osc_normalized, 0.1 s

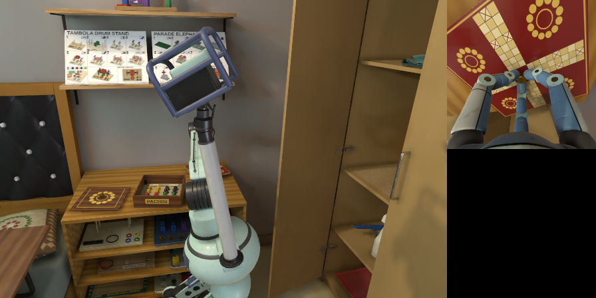R -148 -664 45, 0 0 -100, -63 -77 0, 10, tips 0 -12 146, 11 7 145, -12 7 145. Base. Camera 86 1085 858, -18 -91 -36, -98 19 1

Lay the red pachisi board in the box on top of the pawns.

[0.071, 0.081, 0.090, -0.001, 0.000, -0.039, 1.00, 0.000, 0.000, 0.000, 0.000, 0.000, 0.000, 0.000, 0.000, 0.000, 0.000, 0.000, 0.000]
